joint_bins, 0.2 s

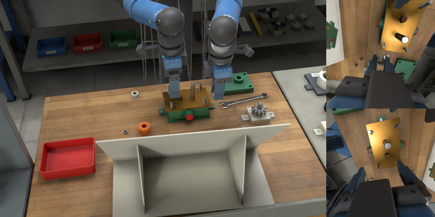R joints -25 15 93 0 -109 -72, 483 -30 102, -1 -1 -100, 99 11 -1, 94. L joints -13 18 88 0 -106 -70, 530 108 96, 0 0 -100, -99 -11 0, 23. Torso joints 818. Base. Camera 1353 -45 839, -72 -1 -70, 2 100 -4

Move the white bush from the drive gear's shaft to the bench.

119 142 108 128 134 137 255 140 129 106 128 149 116 1 128 128 128 128
